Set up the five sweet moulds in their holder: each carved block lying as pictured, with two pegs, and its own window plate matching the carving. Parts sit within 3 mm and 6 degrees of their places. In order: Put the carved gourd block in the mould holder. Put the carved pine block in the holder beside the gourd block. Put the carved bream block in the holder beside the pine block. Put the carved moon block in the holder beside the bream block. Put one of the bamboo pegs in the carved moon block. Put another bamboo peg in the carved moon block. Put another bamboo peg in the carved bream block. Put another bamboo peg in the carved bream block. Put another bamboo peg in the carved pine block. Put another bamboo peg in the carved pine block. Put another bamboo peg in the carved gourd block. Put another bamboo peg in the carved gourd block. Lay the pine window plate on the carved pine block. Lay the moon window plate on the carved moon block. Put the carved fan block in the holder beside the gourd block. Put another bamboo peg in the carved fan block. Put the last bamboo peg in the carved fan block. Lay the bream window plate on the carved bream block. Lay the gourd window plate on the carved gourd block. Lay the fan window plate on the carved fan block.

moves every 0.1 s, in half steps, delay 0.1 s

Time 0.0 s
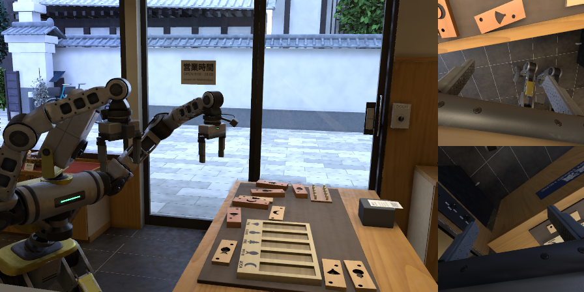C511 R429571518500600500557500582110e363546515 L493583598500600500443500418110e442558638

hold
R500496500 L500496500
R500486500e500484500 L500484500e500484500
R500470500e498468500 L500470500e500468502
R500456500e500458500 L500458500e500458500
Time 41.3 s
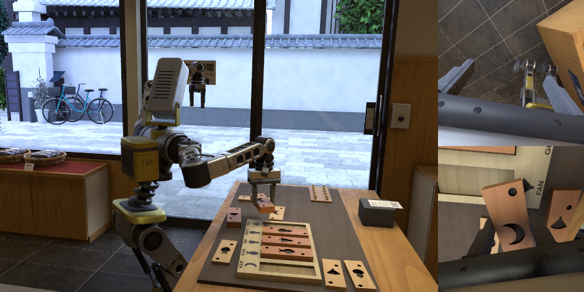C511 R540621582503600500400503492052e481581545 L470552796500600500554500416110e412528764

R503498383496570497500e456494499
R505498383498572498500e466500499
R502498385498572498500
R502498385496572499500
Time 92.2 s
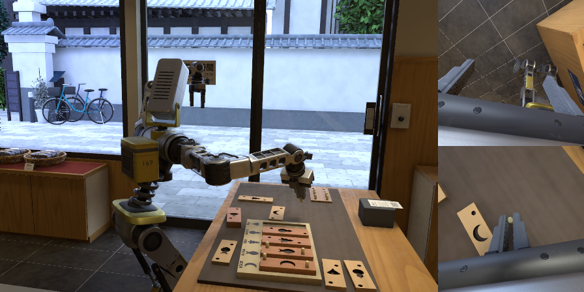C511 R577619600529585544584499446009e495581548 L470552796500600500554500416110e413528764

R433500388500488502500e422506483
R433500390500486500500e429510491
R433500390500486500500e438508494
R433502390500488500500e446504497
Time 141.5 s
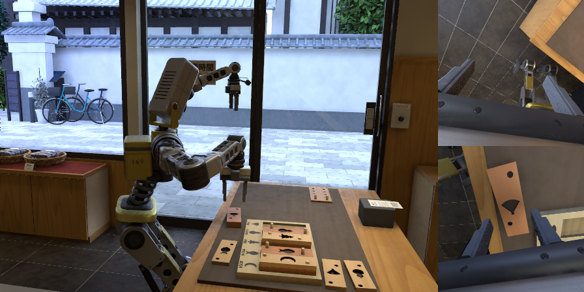C511 R514624598500600500600500494061e480580536 L520552770500600500518500402110e455528763

R498576498
R498550500
R500524500
hold
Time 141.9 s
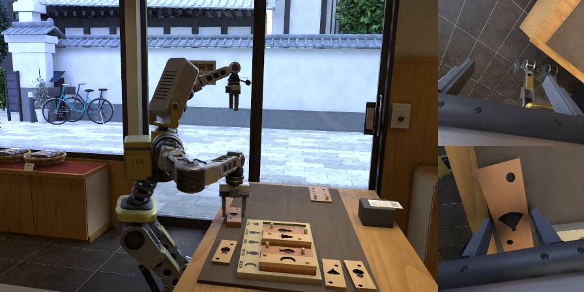C511 R514638598500600500600500495061e477583536 L520552770500600500518500402110e455528763

hold
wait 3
R502500502
hold
R502500500
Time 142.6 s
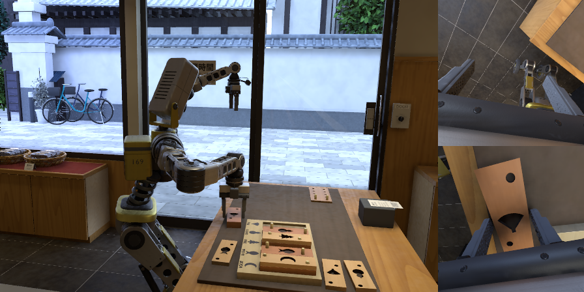C511 R514638598500600500600500495061e477583536 L520552770500600500518500402110e455528763

hold
hold
R500500500500500500460
R500500500500500500460
R500500500500500500460
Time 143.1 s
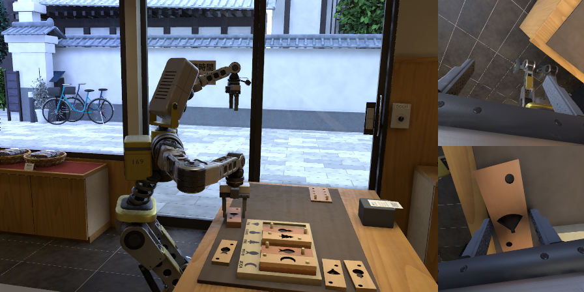C511 R515638598500600500600500495057e478583536 L520552770500600500518500402110e455528763

R500500500500500500490
R500496500500500500490
R500478500500500500490
R502456498500502500500
R519430493500512500500
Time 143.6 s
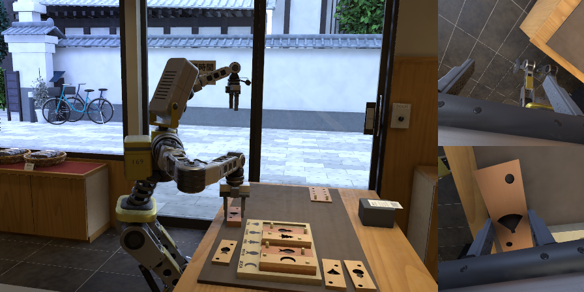C511 R514638598500600500600500495051e478583536 L520552770500600500518500402110e455528763

R545416483500524500500
R582438471500542498500
R610472459501558496500
R625492451501564496500
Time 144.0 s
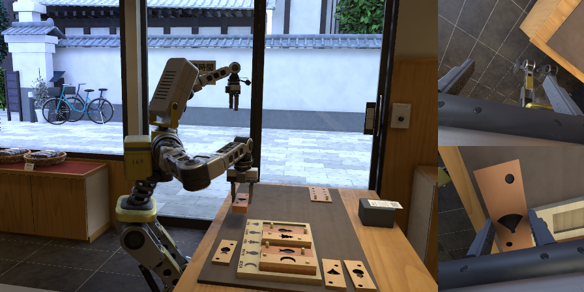C511 R524622594501600500597499477051e482581537 L520552770500600500518500402110e455528763

R628498450499566496500e551500524
R628500450497568493500e554496529
R617500452495570493500
R571500461495572495500
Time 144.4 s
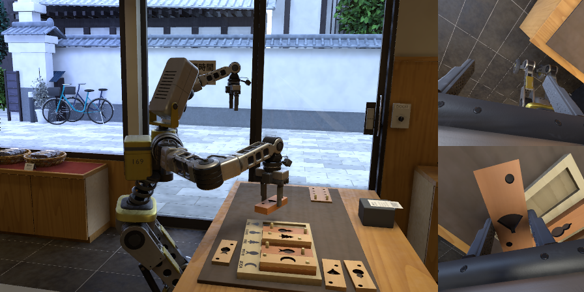C511 R551621584503600499575497434051e492581543 L520552770500600500518500402110e455528763

R523500471497574495500
R498498473495576495500
R494502475494576497500
R495514479496572497500
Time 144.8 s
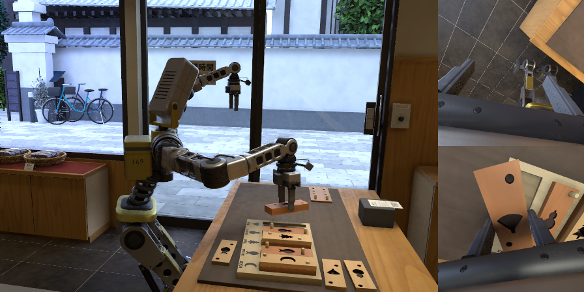C511 R560620577504600495536494407051e496581545 L520552770500600500518500402110e455528763

R495528481496562497500
R496540487498538500500
R499542496498514500500
R500526500
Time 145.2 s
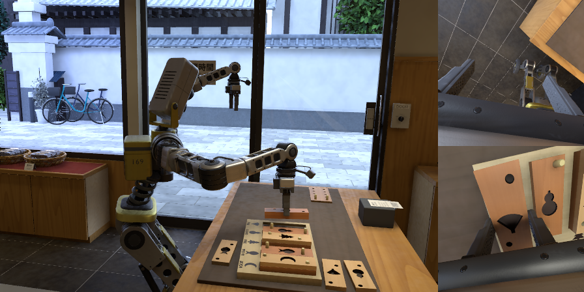C511 R559624573502600490488491401051e495583544 L520552770500600500518500402110e455528763

R500508502500500500500
hold
hold
R498506500
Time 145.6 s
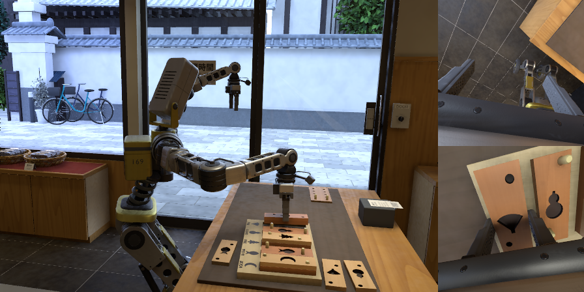C511 R559629573502599490485490402051e494584544 L520552770500600500518500402110e455528763

R496514501
R496516499
R498514500
R498508502
